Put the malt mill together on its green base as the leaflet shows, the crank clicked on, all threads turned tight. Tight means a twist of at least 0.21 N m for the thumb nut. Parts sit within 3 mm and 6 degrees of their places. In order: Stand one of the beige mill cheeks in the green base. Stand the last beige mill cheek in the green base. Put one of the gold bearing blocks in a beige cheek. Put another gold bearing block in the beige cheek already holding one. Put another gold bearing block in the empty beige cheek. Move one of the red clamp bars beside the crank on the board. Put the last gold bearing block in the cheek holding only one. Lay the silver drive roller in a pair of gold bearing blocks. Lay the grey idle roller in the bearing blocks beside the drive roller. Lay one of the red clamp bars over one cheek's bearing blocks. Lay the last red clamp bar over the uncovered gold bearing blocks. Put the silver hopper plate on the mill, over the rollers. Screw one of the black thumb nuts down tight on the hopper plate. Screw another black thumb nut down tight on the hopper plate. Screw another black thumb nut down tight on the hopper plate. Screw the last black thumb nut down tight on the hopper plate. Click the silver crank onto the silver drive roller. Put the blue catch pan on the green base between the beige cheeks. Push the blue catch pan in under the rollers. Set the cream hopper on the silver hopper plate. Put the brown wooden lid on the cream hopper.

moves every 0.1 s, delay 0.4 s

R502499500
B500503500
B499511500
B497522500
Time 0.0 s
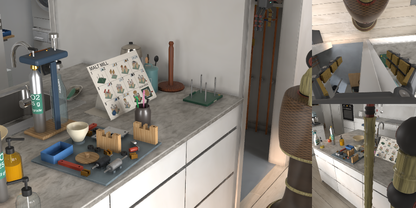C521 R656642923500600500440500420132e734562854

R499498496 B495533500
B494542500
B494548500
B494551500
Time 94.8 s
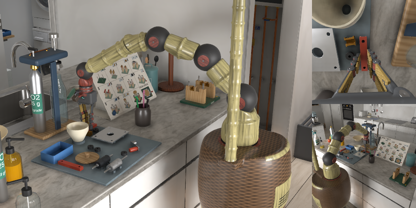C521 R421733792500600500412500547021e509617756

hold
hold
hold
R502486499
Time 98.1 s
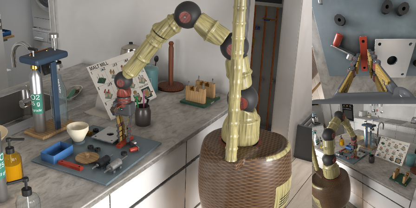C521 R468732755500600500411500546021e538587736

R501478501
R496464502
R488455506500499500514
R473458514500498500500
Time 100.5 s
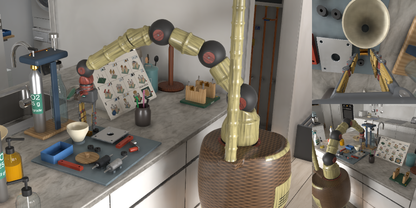C521 R424725777500600500407500536041e514607747

R501513500
R502510499
R502506500
R502502500
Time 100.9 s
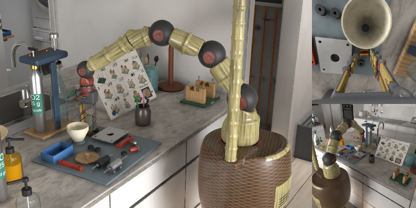C521 R424728777500600500407500536041e513609748

R502500500
R502499500500500500479
hold
hold
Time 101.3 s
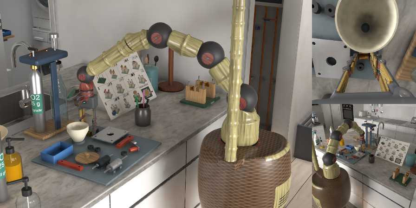C521 R424733777500600500407499536041e512611748

hold
hold
hold
hold
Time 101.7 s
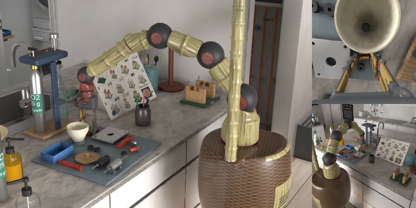C521 R424734777500600500407500536041e511611748

hold
hold
hold
R501496500
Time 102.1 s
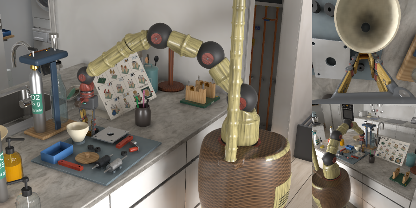C521 R424734777500600500407500536029e511611748

R501491500
R501484500
R502481500
R502481500
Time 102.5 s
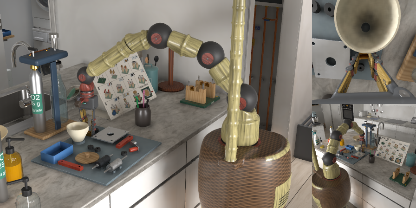C521 R424734777500600500407500536028e511611748

R501484500
R501488500
hold
hold
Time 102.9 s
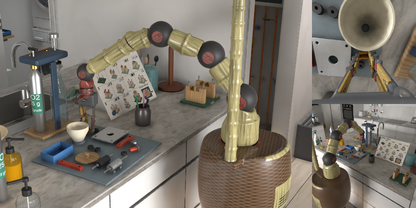C521 R424729777500600500407500536028e513609748

hold
R502486501
R502472501
R502455501
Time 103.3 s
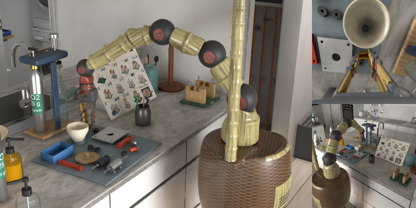C521 R424725777500600500407500536028e514607747

R506446503499501500500
R518444512499504500500
R532449523500507500500
R544461533500510500500
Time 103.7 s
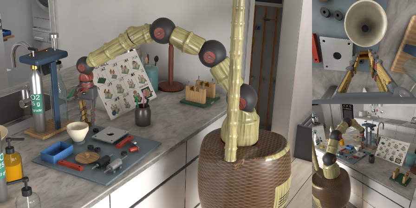C521 R424720777500600500407499536028e515605747

R551472539500513500500
R554479540500516499500
R553480540500518499500
R554482540500520499500
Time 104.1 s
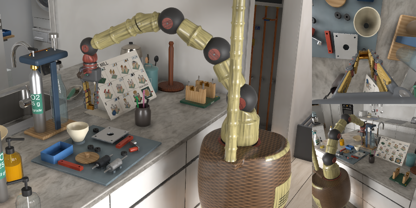C521 R431698782499600500409499541028e525593747

R555487541500521499500
R556492541500522499500
R556497542500523499500
R557499542500524499500
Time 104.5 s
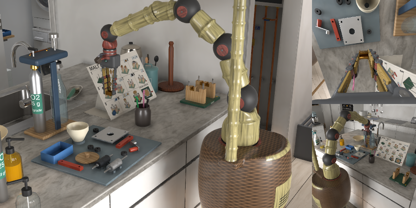C521 R452688799498600500420499560028e541584751

R557500542501525499500
R557500542501525499500
R556500542500525499500
R556501542500525499500
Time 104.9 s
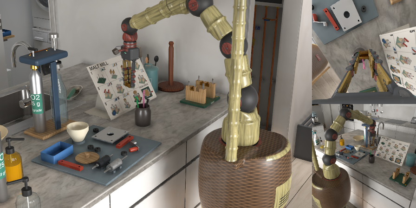C521 R475685816498600500444499583028e553579755

R556503542501525499500
R556504542501525499500
R556503541501524499500
R556503541501523499500
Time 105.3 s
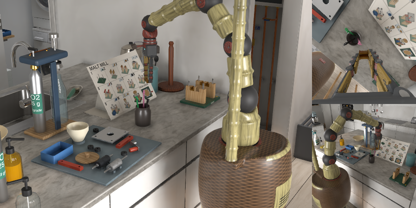C521 R499685834499600500477500597028e563577760

R556504541501521499500
R556504541500520499500
R555504541500519499500
R554505540501517499500
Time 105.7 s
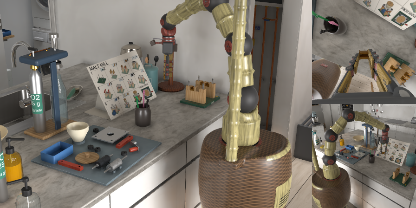C521 R522687852499600500513500599028e570578767

R551508537501514499500
R541518529501510499500
R529529520501506499500
R515534510501503499500
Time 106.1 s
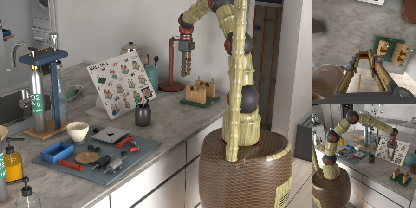C521 R543688868499600499539501592028e577582777

R505531503
R501523499
R500515498501500500500
R500506498
